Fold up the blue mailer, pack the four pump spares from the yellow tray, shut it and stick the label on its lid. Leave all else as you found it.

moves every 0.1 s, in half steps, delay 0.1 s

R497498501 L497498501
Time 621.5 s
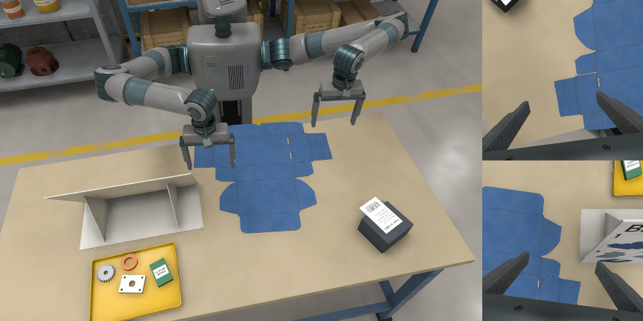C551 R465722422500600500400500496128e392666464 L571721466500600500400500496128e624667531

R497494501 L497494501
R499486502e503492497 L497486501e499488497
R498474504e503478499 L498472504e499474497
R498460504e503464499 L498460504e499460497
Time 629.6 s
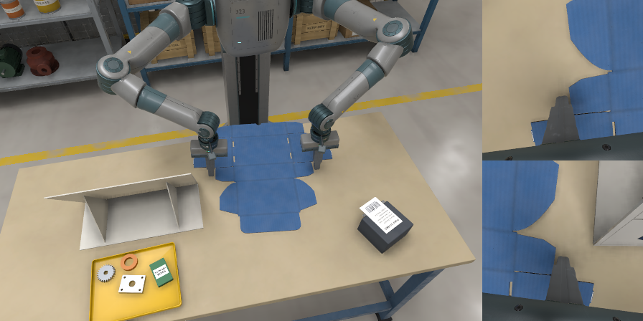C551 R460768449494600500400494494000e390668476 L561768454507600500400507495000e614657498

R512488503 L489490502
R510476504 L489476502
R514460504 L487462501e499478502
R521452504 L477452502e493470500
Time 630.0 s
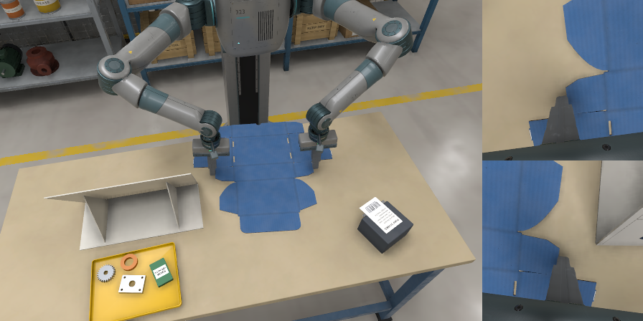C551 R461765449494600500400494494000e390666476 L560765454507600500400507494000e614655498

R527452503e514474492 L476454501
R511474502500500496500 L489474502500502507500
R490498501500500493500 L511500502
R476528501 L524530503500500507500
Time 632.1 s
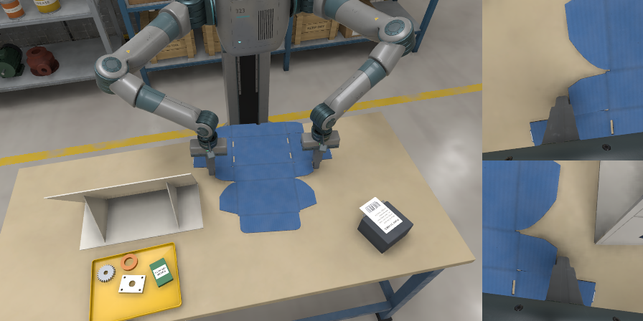C551 R460767449497600500400497494000e388668477 L561768454504600500400504494000e616657499

R519464503 L480464502
R524446503 L476446501
R540434504500500496500 L461436501498500506500
R558436506501500491500 L443438500499500509500e480468494
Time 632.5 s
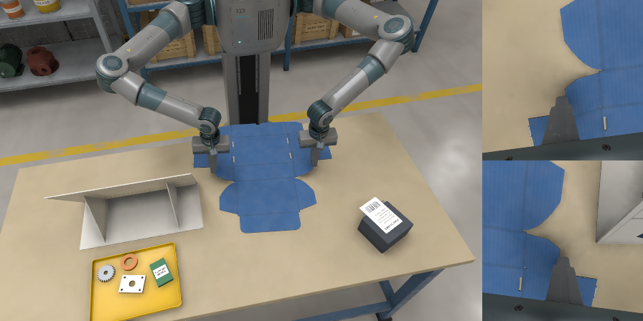C551 R462762449496600500400496495000e390665476 L558762454505600500400505494000e615654499

R581452507501500484500e535482482 L420454499498500515500
R597478507501500479500 L402478497499500521500
R603508506501500477500 L398508497498500525500
R597532507500500474500 L403532496500500526500
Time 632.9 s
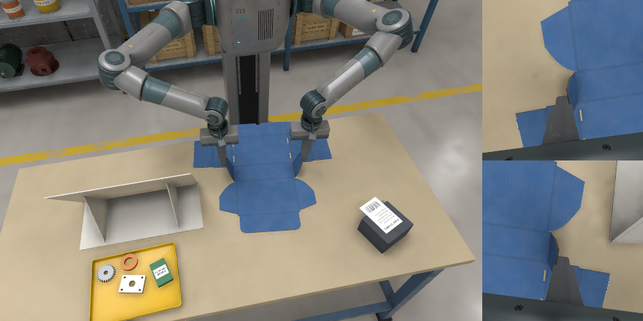C551 R474753450503600500400503494000e394661474 L546754454497600499400497494000e611649497

R576550508501500477500 L426548498498500525500
R552556504501500479500 L448556500497500519500
R531554503500500486500 L471554501497500512500
R519546503 L486546500498500506500
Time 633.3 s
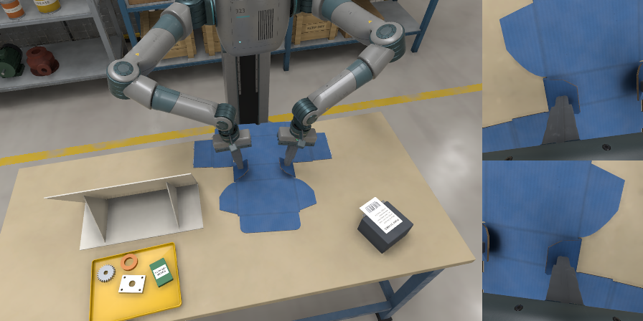C551 R489761451517599501402517495000e399669472 L531761453483598499402483494000e609659495

R517530496 L499530497500498504500
R522514488499496497500 L513514491
R502504501500500500510 L501498503500500500500
R501502498500500500505
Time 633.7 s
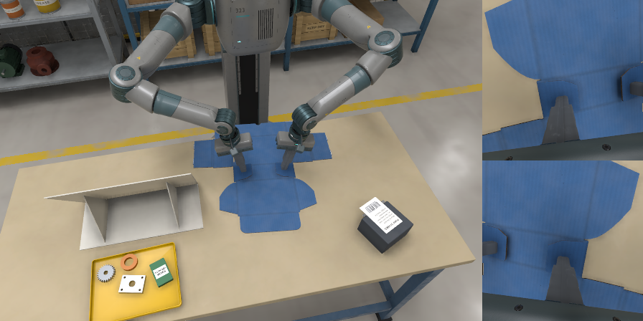C551 R491765451520598501402520494002e399673472 L530766452479598498402479494000e609664495

hold
L500500504
hold
hold
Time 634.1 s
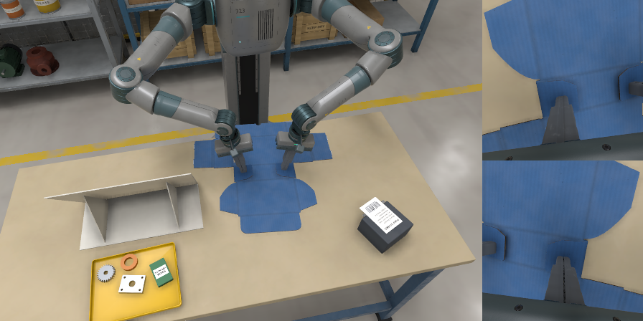C551 R491766451520598501402520494000e399673472 L530766452480598499402480494000e609664495

R502502501 L500502504
R503504499 L501504503
R503506499 L501508503
R509508494 L506510499
R521508482501498498500 L515510491500498500500
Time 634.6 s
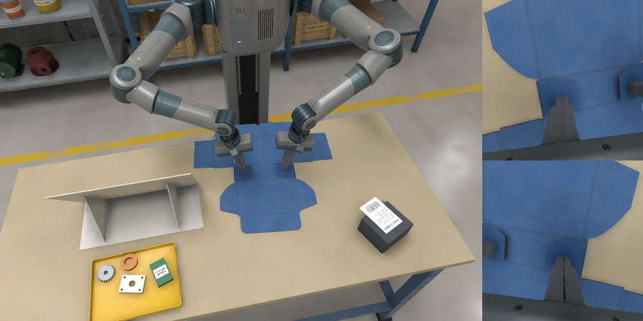C551 R491766451520598501402520494000e399673472 L530766453480598498402480494000e609664495

R534508469499494497500 L531510482500496500500
R546508461499492497500 L543512473500492500500
R551508457498490499500 L547510471502492501500
R554508456498490499500 L551510468500490500500
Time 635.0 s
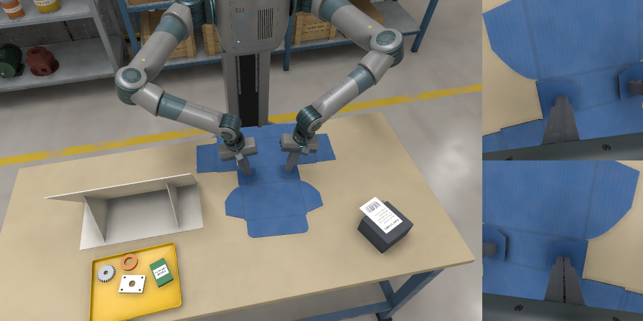C551 R496766445521598502403521491000e404674470 L534766449480598498403479491000e610665496

R554508456498490499500 L551510468500490500500e511506505
R554508456498492499500e541514491 L551510468501490498500e510506506
R551508457498492499500e562512485 L550510470501492498500
R549508460500492500500e563508486 L546510472500492500500
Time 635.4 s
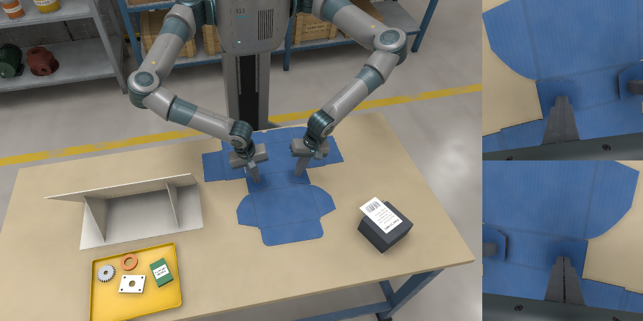C551 R504766437521598503403521485000e414676467 L543766443480598497403479486000e614665497

R538504470 L540504478499492497500
R521490482499496502500 L528492489500496496500
R503470492497498505500 L519472496501498491500
R488444497496500510500 L518446502501500487500
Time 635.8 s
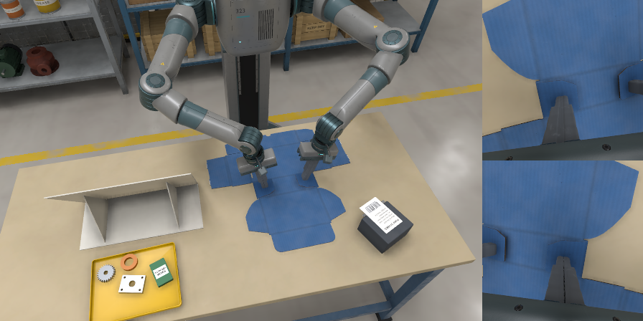C551 R510765432519598504404520482000e423676464 L549765440481598497404481482000e615665498

R478422498496500514500 L523422505501500484500
R464414494496500517500 L536412506502500482500e494436501
R450420501496500517500 L548420521504500483500e509436513
R435438528496500517500 L552438549504500483500
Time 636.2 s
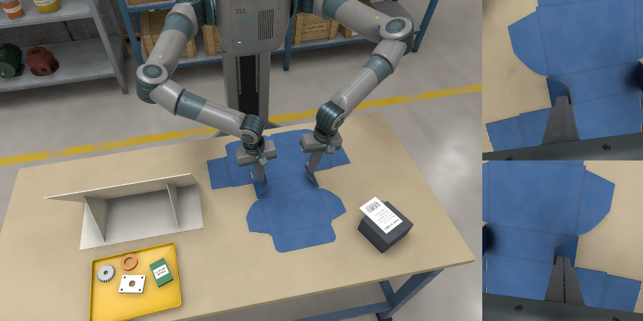C551 R506752431511599502402511481000e423667464 L554752440490600497402490482000e616656499

R424456561498500515500 L550458586504500486500
R418472592500500512500 L543472615502500489500
R414486609499500509500e419476527 L541486633503500492500e562470551
R413502615500500507500e420484530 L540502639503500492500e559478552
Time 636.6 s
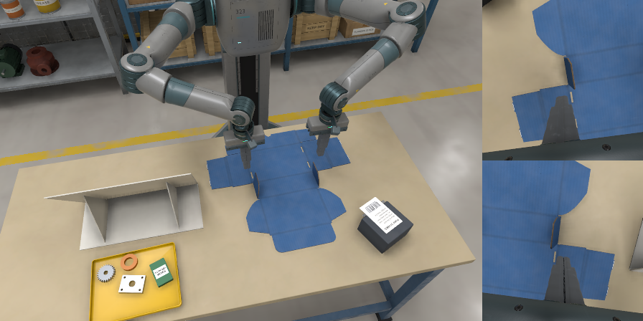C551 R490745444502600499402502481000e409657468 L563745459499600499402499482000e626645508

R414518616500500507500 L538516638504500493500e553488548
R415534612502500508500 L537534635504500493500
R418544611502500508500 L536542634504500493500
R418546611500500507500 L536546634504500493500
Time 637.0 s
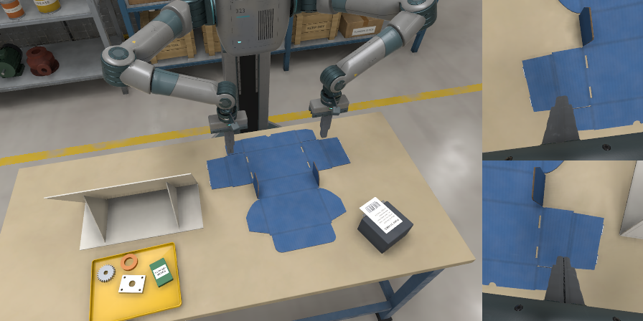C551 R477748462498600498402498481000e398657472 L569749480503600499402502482000e634643515

R431552598501500506500 L529552618503500495500e542556534
R453564570 L520566581e530574519
R478576538501500503500 L508574543501500498500
R494572513 L501572513
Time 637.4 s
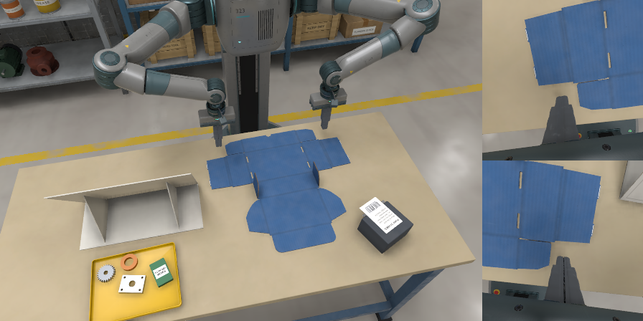C551 R465759478496600498402496482000e388663477 L574759498505600501402505482000e642651522

R502558501 L499558502
R502536501 L497536501
R501518503500500500500 L498518503
L499510502
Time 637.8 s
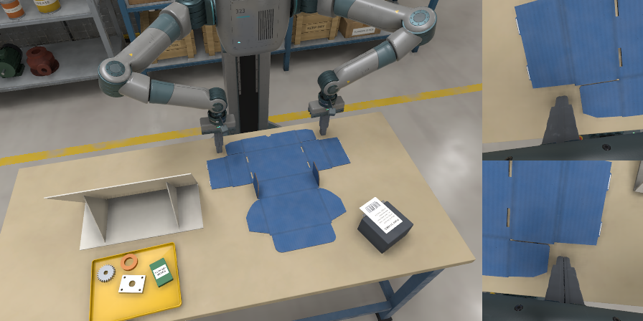C551 R465768478495600498402495482000e390670477 L574768499506600501402506482000e641660520

hold
hold
R503508502 L492508502
R509506501e515496491 L485506502500498500500
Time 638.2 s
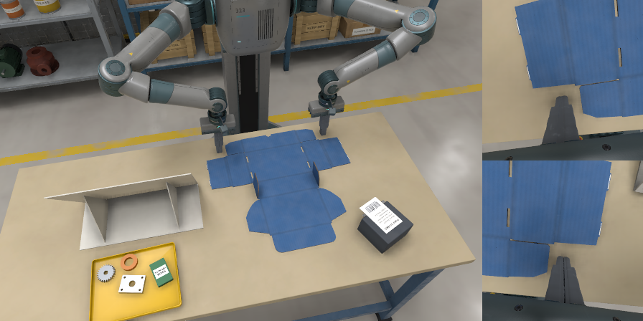C551 R465768478495600498402495482000e390670477 L574768499506600501402506482000e641660520

R520504498500498500500e526496486 L471504501
R532500499501496498500e534502484 L458502499501498503500
R533500500e533508485 L459502498501498503500
R529500502e525502487 L469502497
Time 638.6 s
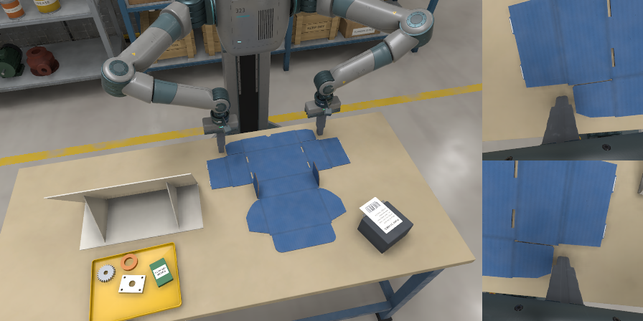C551 R469768478495600499402494480000e393669475 L570768499507600501402507481000e639660517

R515496502498500499500e514498492 L482498498
R510490504e507498497 L488490500
R510476504e503492499 L488478500
R514462504e501480498 L487464499
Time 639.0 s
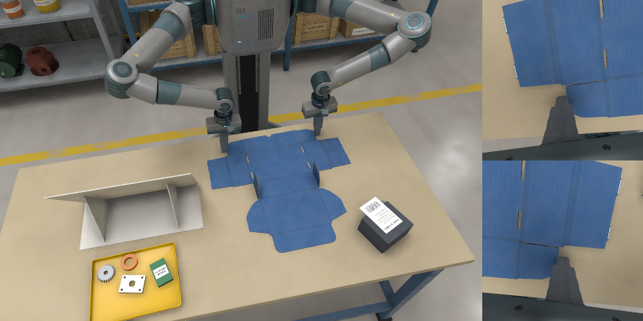C551 R470767478493600499402493480000e396669473 L568767498507600502402507480000e636659514

R520454506 L478454498
R525454506 L473454497
R510474504502500494500 L488474500498500506500
R488500500501500491500 L510500504497500508500
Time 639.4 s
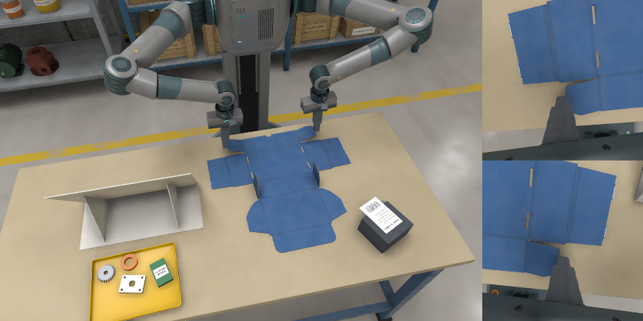C551 R472759478493600499402493480000e397664473 L566760498507600502402507480000e635655514

R476528497 L522528507
R476540497 L523540508e523524519
R487538499 L514538504
R497528501 L503528502
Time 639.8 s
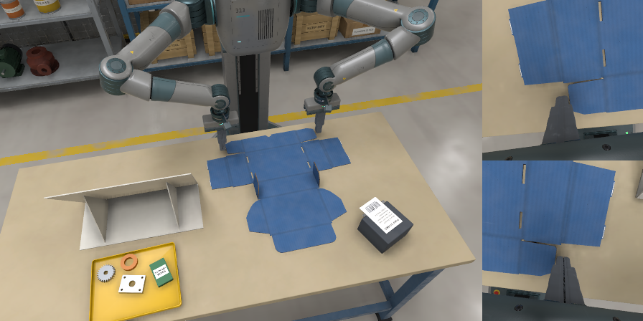C551 R469765477497600499402497480000e392668475 L570766499504600501402504480000e639659518

hold
R502504501
R501500503
hold
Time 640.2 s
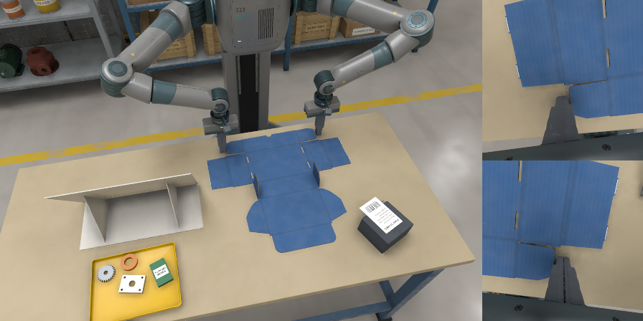C551 R469768477497600499402497480000e392670475 L569768498504600501402504480000e639660517

hold
R505500503 L496502500
R510502504 L492502497
R518498505 L486498496
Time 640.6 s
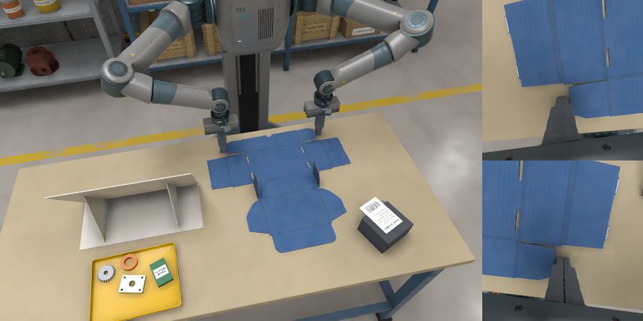C551 R470768478497600499402497480000e393670475 L569768498504600501402504480000e638661517

R523488505 L483486496
R521468504 L481468497
R525450506 L476448497
R539438510500500496500 L461436494498500506500
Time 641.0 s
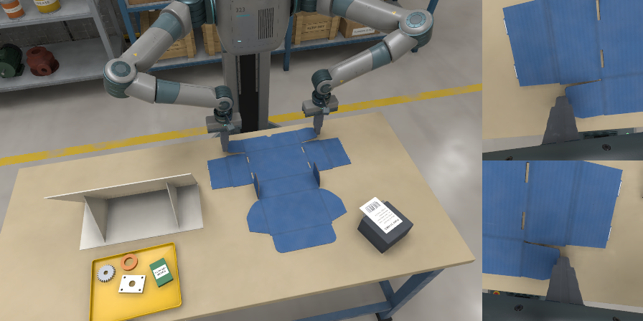C551 R472765478496600499402496480000e395669474 L567765498505600501402505480000e637659515

R555438514501500491500e529466488 L443438490498500511500e481460485
R579454517502500485500e538480481 L420454485496500517500e470476476
R596476521504500479500e541502481 L403478481494500520500
R600504521504500474500 L399506481495500523500
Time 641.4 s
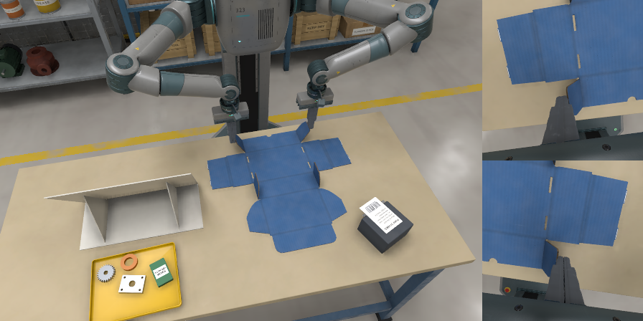C551 R482755480501600500402501480000e399663471 L557755496499600500402499480000e634652513

R594524520505500473500 L405526482494500525500
R574544518504500474500 L423544487494500525500
R552552514504500479500 L446552492496500521500
R530548509 L469548497498500515500
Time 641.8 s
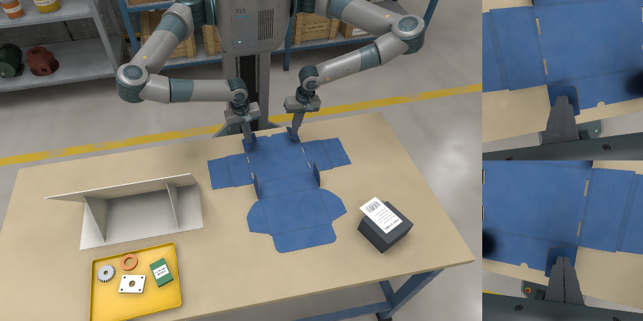C551 R498760483516599503403517480000e406670469 L541760492485599497403485480000e628659508

R516538505 L486538500
R505524503499500497500 L494526501498500503500
R503516502 L497516501
R501510503
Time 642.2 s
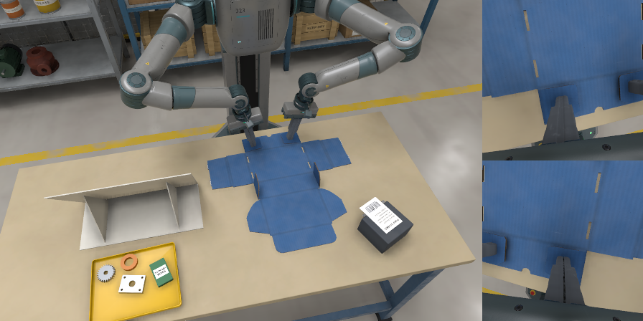C551 R501766484520598504404521480000e406677469 L538766492480598496404480481000e629667508

R499504502 L499506502
R494480501501500506500e509474494 L505482503502500494500
R488452500498500511500 L511454505502500489500
R478426498498500515500 L521428508502500485500e490428494
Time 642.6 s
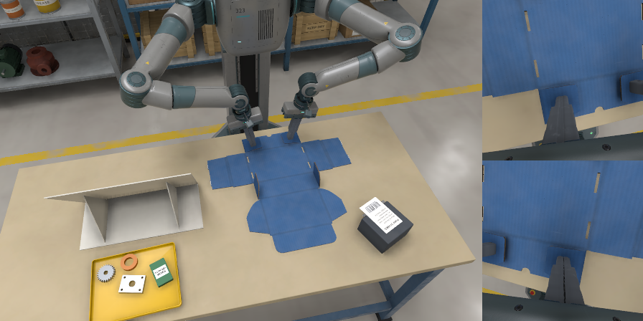C551 R500765484519598504404519480000e407676469 L539765492482598496404482480000e628667507

R467418500496500517500 L531416510504500483500
R454418494496500517500 L545418512504500483500
R444426481496500517500 L562426504504500483500
R429448448498500515500 L586448481504500486500
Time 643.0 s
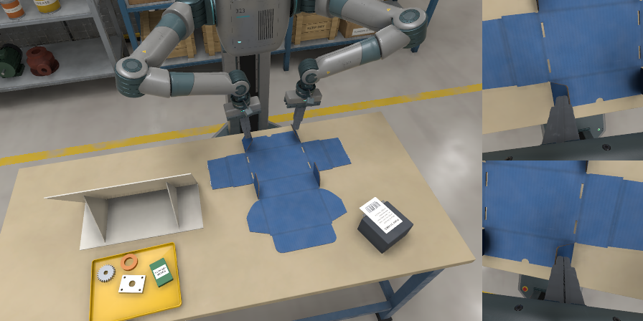C551 R494750482509600501402509480000e407664468 L545750493492600498402491480000e628654508

R419470418497500512500 L608470457503500488500
R411488398499500509500e436482530 L622488442504500490500e555484556
R407496396499500509500e435488532 L626498443503500492500
R401516406499500509500e440502531 L627514453501500491500
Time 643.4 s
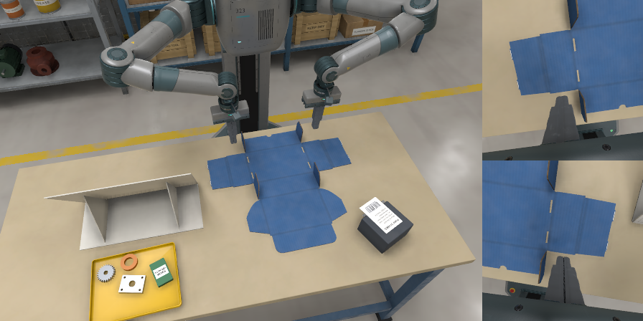C551 R479745468502600500402502480000e397658473 L564745485498600500402498480000e636647517

R397534420496500510500e450516527 L627534467500500488500
R391550429496500510500e448522529 L629548475500500488500
R391556433496500510500 L626558481502500489500
R411566446497500508500 L602568484
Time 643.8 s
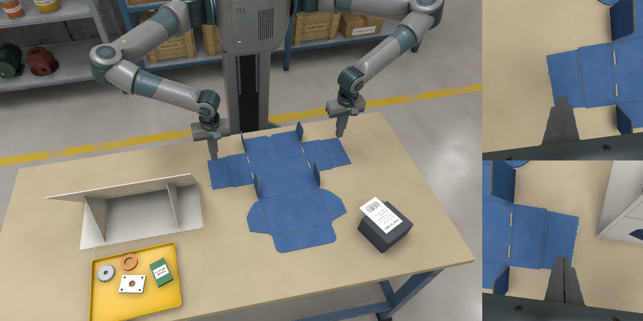C551 R461752453497600500402497480000e387659478 L588752479504600501402504480000e645649526

R438572463 L570572490
R473574483 L532572494
R493564496498500499500 L507564500498500499500e494532487
R503544502 L494544501
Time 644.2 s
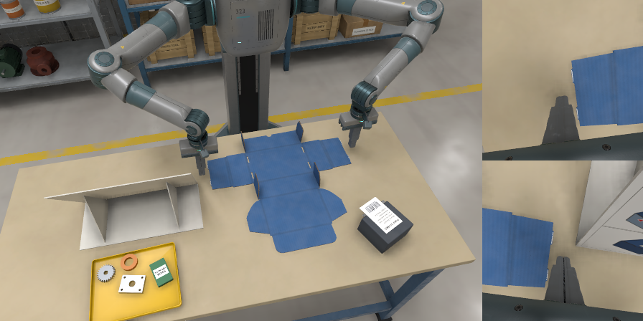C551 R451766446495600499402495480000e383667481 L599766477506600502402506480000e648659529

R502524504 L496524502
hold
hold
R507506504501500503500 L496506500
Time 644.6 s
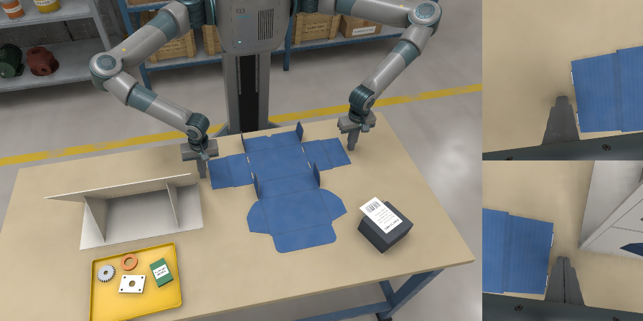C551 R451768446495600498402495480000e383668481 L599768477506600501402506480000e648659528

R512504503 L489504498501500498500
R523502505 L482502495
R532502509500500500500 L471502493
R528502508 L474502496500500500500
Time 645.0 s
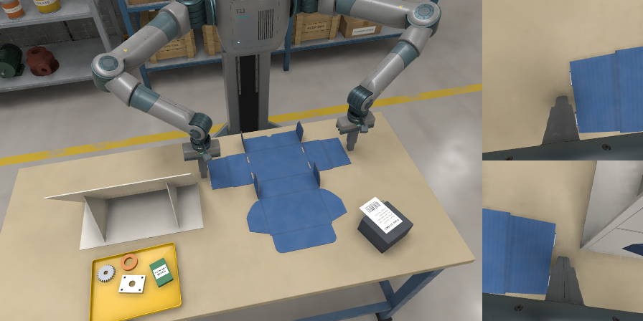C551 R453768447493600499402493480000e386668479 L597768476508600502402508480000e646659526

R517500506 L482500498
R511488505 L490488501
R508474505e504484498 L492474502
R510456504 L490458501
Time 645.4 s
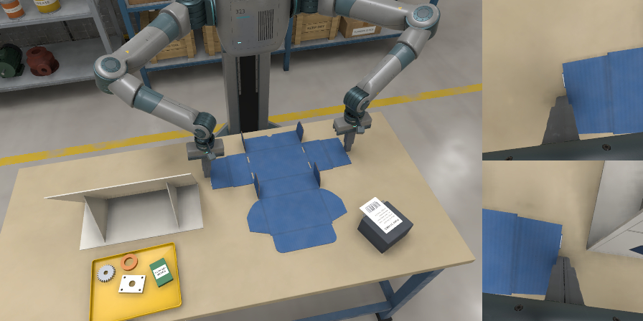C551 R455767447493600499402493480000e387668478 L595767475508600502402508480000e645659524

R515448507 L484448499
R525446509 L473448497
R534448510 L465448495
R533460507 L465460495
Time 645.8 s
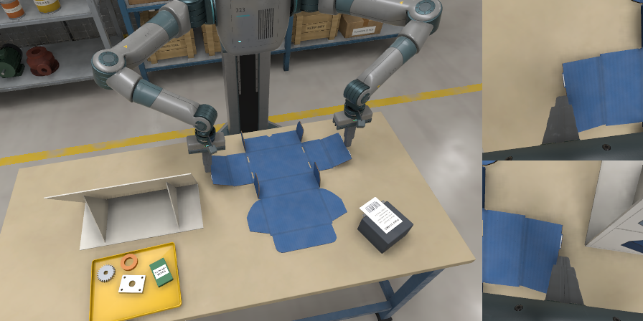C551 R457759448493600498402493480000e387664478 L593759475508600502402509480000e645655525

R523476505 L479474496498502503500
R491504499500500496500 L508504503498502506500
R465530495500500493500 L535530508497500508500
R457554494 L543554511
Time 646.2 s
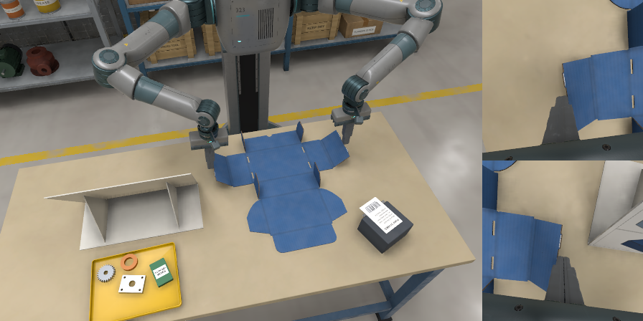C551 R459756448493600499402493480000e388662477 L592756475507600502402507481000e645653524

R467562496500500496500 L532560509497500505500e515534517
R484550499e496522502 L513550506
R497534501499500497500 L502534501499500502500
R503516502 L497516501
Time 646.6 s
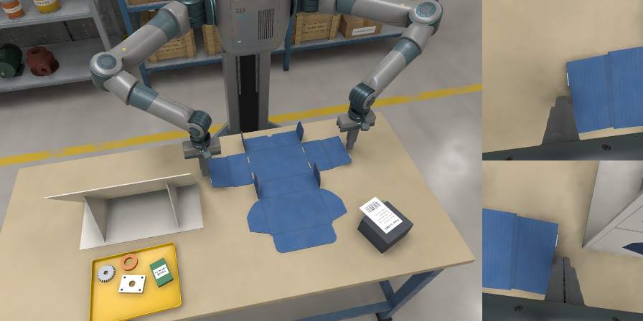C551 R453766447496600499402496480000e384667480 L597766476504600501402504481000e648658528

hold
hold
hold
hold
R503498502 L494500501
